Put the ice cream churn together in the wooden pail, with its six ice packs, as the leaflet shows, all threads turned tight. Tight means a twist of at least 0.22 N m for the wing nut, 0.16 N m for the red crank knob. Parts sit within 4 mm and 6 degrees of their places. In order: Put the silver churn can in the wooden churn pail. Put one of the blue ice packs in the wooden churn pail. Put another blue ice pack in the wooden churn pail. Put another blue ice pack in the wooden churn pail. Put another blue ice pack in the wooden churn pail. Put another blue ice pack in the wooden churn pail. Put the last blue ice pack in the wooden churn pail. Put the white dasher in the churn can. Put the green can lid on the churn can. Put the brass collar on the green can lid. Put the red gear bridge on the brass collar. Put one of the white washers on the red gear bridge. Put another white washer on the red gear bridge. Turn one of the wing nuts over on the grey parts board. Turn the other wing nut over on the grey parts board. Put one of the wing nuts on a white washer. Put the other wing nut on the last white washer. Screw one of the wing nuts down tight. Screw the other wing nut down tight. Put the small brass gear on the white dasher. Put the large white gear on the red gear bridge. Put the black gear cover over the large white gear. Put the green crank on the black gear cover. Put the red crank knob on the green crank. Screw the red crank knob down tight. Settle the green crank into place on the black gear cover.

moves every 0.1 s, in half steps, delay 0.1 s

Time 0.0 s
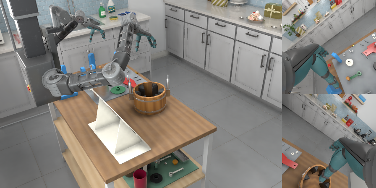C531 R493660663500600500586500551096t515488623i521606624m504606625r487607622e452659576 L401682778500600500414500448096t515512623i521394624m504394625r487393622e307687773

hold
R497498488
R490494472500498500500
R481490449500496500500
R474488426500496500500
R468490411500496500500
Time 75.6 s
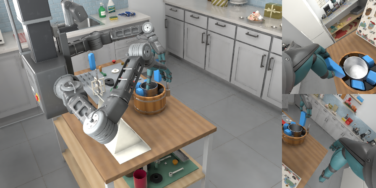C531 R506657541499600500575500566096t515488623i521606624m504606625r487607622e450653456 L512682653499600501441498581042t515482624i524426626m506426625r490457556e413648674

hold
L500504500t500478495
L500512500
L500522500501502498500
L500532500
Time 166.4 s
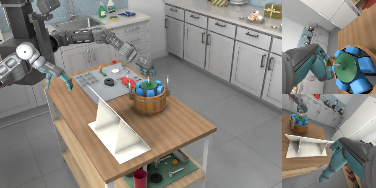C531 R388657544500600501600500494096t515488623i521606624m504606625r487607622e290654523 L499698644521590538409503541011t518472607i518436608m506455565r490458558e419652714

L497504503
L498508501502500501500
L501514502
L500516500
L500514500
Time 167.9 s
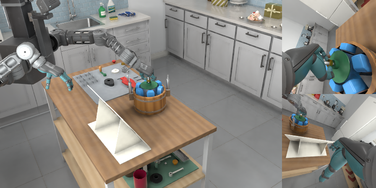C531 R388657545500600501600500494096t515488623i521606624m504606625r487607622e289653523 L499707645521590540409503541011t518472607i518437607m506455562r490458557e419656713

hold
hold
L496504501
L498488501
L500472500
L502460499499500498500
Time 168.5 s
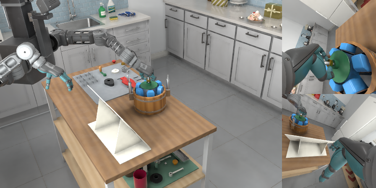C531 R388657544499600501600501494096t515488623i521606624m504606625r487607622e289653523 L498706645520590540409502542011t518472607i518437607m506455564r490458557e419655713

L502460499t500497498
L502468499
L502480499
hold
hold
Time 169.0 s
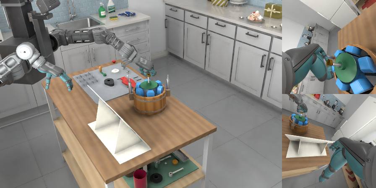C531 R388657544500600501600500494096t515488623i521606624m504606625r487607622e289653523 L499698644521590539409503542010t518471606i518436607m506455565r490458557e419652713

hold
L498502501501500498500
L496504501
L497510503
L498514501e500496500
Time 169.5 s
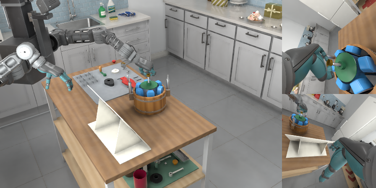C531 R388657545500600501600500494096t515488623i521606624m504606625r487607622e289653523 L499699645522589540409504542010t518471606i518436607m506455565r490458557e419653714

L500514500e500500500
L500512500e501504498
L500510500
hold
hold
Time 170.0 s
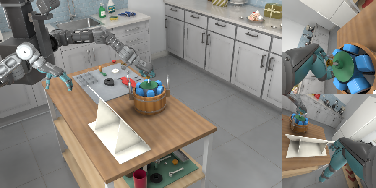C531 R388657545500600501600501494096t515488623i521606624m504606625r487607622e289653523 L498702645522589540409504542010t518471606i518436607m506455565r490458557e419653714

hold
L500514500
L500528500
L500530500
L500526500
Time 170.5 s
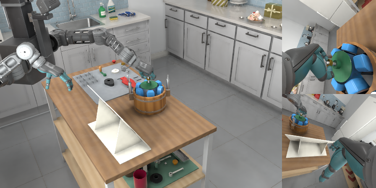C531 R388657545500600501600501494096t515488623i521606624m504606625r487607622e289653523 L498706645522589540409503542010t518471606i518436607m506455565r490458557e419655714

L500522500
L498520501
L496520501
L496520501
hold
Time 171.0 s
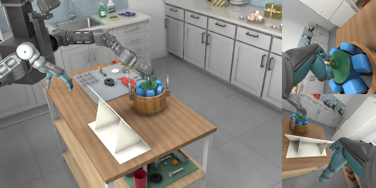C531 R388657545500600501600500494096t515488623i521606624m504606625r487607622e289653523 L499707645522589539409504542011t518471606i518437607m506454562r490458557e419656714

hold
L496504501
L496490501
L500474500
L502460499499500498500
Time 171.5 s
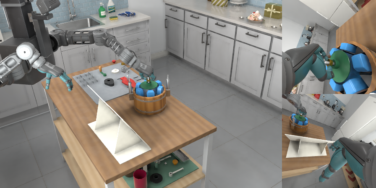C531 R388657544499600501600501494096t515488623i521606624m504606625r487607622e289653523 L499705645522589540409503542010t518471606i518436607m506455565r490458557e419655714

L502460499
L502468499
L502480499
hold
hold
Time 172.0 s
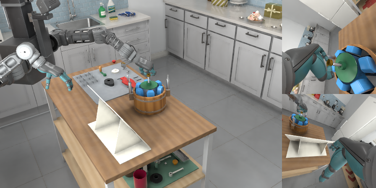C531 R388657545500600501600500494096t515488623i521606624m504606625r487607622e289653523 L499698645522589539409504542010t518471606i518436607m506455565r490458557e419652714

hold
L498502501499500498500
L496506501
L496512501e502498499
L498516501
L500518500
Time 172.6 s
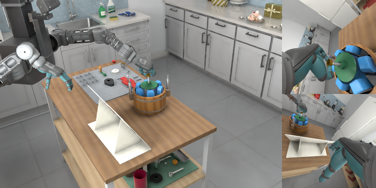C531 R388657545500600501600500494096t515488623i521606624m504606625r487607622e289653523 L499700645523589539409505542010t518471606i518436607m506455565r490458557e419652715

L500520500
L500516500491500505500
L502510499481500508500
L502506501474500512500
L501506502471500515500
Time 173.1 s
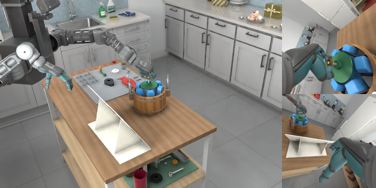C531 R388657545500600501600500494096t515488623i521606624m504606625r487607622e289653523 L499704645519593531409505541010t518471606i518436607m506455565r490458557e419655719

L501506502469500515500
L500504500468500513500
L500504500468500513500
L501506502471500515500e498512530
L500512500480500510500
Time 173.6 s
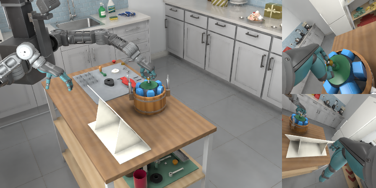C531 R388657545500600501600500494096t515488623i521606624m504606625r487607622e289653523 L498706644506600502408505540010t518471606i518436607m506455565r490458557e419660727

L502518499t500497498i501504499
L500522500
L500520500
L500512500
hold
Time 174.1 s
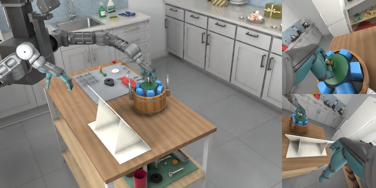C531 R388657545500600501600500494096t515488623i521606624m504606625r487607622e289654523 L498710644503600496408504539009t518470605i518436608m506455565r490458557e419663728

hold
Lt500499500i500504499
Li500501500
Lt500501500i500499500
Lt500503500i500497500
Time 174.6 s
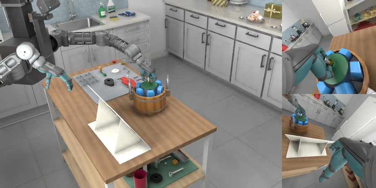C531 R388657545500600501600500494096t515488623i521606624m504606625r487607622e289654523 L498711644503600496408505539009t517470606i518436608m506455565r490458557e419663728

Lt500505500i500495500
Lt499508501i499493499m500501504r500501504
Lt499506500m500500506r500501505
Lt499503500i499498499m500500506r500501506
Lm500500505r500501505
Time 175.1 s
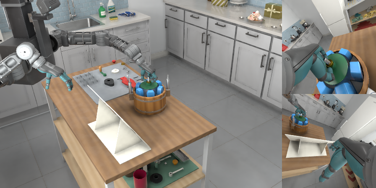C531 R388657544500600501600500494096t515488623i521606624m504606625r487607622e289654523 L498711644503600496408504539021t517478606i517428607m506456569r490459561e419663728

Lm500501504
hold
Lr500500501
hold
L500496500
L500482500
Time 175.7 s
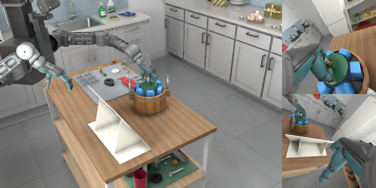C531 R388657545500600501600500494096t515488623i521606624m504606625r487607622e289654523 L498711644503600496408504539020t516478606i517429607m506457574r490460566e419662728

L500466500
L500462500
L500466500
L500478500
hold
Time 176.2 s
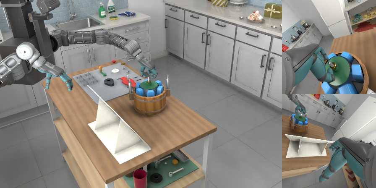C531 R388657545500600501600500494096t515488623i521606624m504606625r487607622e289654523 L498702644503600496408505539020t516478606i517429607m506457574r490460566e419659728

L500500500
hold
Li500500501
Lt501501503i500496506m500500504r500500501
Lt501510513i500486515m499497521r500502513
Lt500523517i501474516m498476542r499493537
Lt499530513i503472509m498445545r497456553
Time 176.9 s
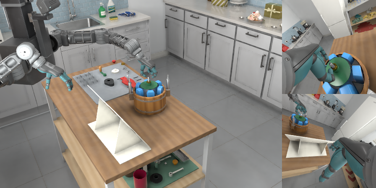C531 R388657545500600501600500494096t515488623i521606624m504606625r487607622e289654523 L498702644503600496408504539030t517483615i516419619m506457587r490462574e419659728

Lt499524504i505482502m499447529r498439542
Lt499513500m500460510r499447519
Lt499505499i502497500m500482500r499469501
Lr500486498
hold
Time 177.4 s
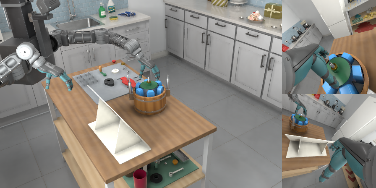C531 R388657545500600501600500494096t515488623i521606624m504606625r487607622e289654523 L498702644503600496408504539096t516512623i521394624m504395626r488398623e419659728

Lm500499500
L499498504t500498501i500503501m500503500r500503500
L491496519500496500500r500503500
L480494539500490500500
L468492563500484500500
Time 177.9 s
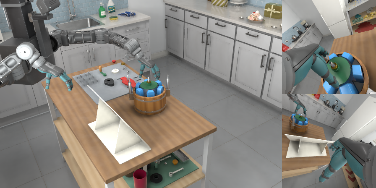C531 R388657544500600501600500494096t515488623i521606624m504606625r487607622e289654523 L497701647504600497407505537096t515510624i521396625m504396625r488396622e419659733

L461492582498478501500e483488586
L458494591499474502500
L456496592501472502500
L456500592501470502500
L456502592499468502500
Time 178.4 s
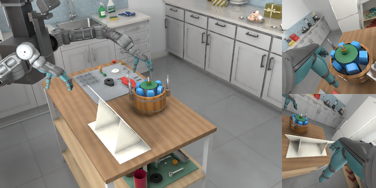C531 R388657545500600501600500494096t515488623i521606624m504606625r487607622e289653523 L486700669505600496401505515096t515510624i521397625m504397625r488396622e412657756

L456508592499466502500
L458512591499466502500e464496563
L459518589499466504500
L459522589501466504500
L459532587501466502500
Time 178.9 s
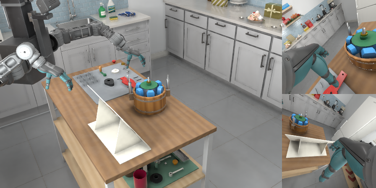C531 R388657545500600501600500494096t515488623i521606624m504606625r487607622e289653523 L474703694504600496402504483096t515510624i521397625m504397625r488396622e401658774

L460542583499468502500
L464554575499470502500
L470566567501472502500
L477580550501476502500
L485582534499480502500e488516510
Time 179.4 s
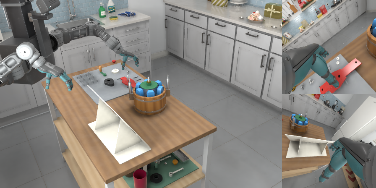C531 R388657545500600501600500494096t515488623i521606624m504606625r487607622e289653523 L464717715504600496410502456096t515510624i521397625m504397625r488396622e391663784

L492568517500486500500e501510498
L498546507500492500500e505510494
L500522500500496500500
L500506500
hold
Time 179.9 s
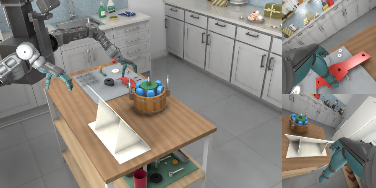C531 R388657544500600501600501494096t515488623i521606624m504606625r487607622e289653523 L462730718505600496415502447096t515510624i521397625m504397625r488396622e392665784

hold
L499516498499500502500
L499534498499500504500
L499552498
L500564500
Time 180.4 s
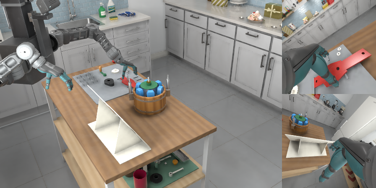C531 R388657545500600501600500494096t515488623i521606624m504606625r487607622e289653523 L462737718502600496415500447096t515510624i521397625m504397625r488396622e393667782

L500558500
L500544500
L500530500
L500520500
L500512500
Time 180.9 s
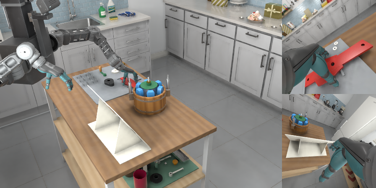C531 R388657545500600501600500494096t515488623i521606624m504606625r487607622e289653523 L462748718503600496415500447096t515510624i521397625m504397625r488396622e394671781

hold
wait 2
Lt500493500i500506500m500506500r500504500
hold
Lt500494500i500505500m500506500r500504500
Lt500494500i500505500m500505500r500504500
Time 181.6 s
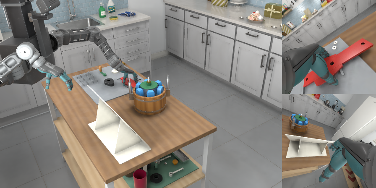C531 R388657545500600501600500494096t515488623i521606624m504606625r487607622e289653523 L462749718503600496415500447086t516503624i521403625m504402625r488400622e394672781

Lt499493500i500506500m500505500r500504500
Lt499493500m500505500r500504500
Lt500494500i500505500m500505500r500504500
Lt500494500i500506500m500501500r500504500
Lt500499500i500506500r500504500
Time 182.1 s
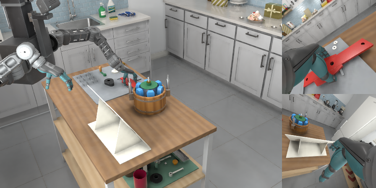C531 R388657545500600501600500494096t515488623i521606624m504606625r487607622e289653523 L462749718503600496415500447073t515496624i521410625m504407625r488406622e394672781

Li500506500r500505500
Lt500488500m500504500r500501500
Lt501475499i500511500m500507500r500502500
Lt502466496i499515499m500509499r500503500
Li499516499r500504500
Li499517499m500510500
Lr500505500
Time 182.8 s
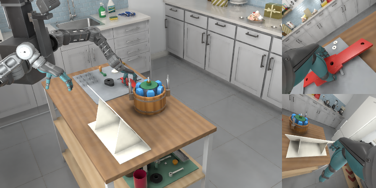C531 R388657544500600501600500494096t515488623i521606624m504606625r487607622e289653523 L462749718502600496415500448068t516494624i521413625m504409625r487408622e394672781

Lt501469496
Lm500510499
hold
L500494500
L500486500500500500500
L502472499
L502454499
L502444499e498474507
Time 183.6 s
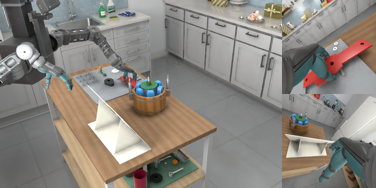C531 R388657544500600501600501494096t515488623i521606624m504606625r487607622e289653523 L462743718502600496415500448068t516494624i521413625m504409625r487408621e393670782

L500446500t500469495i500517499e498474507
L502462499e497488505
L500482500
hold
hold
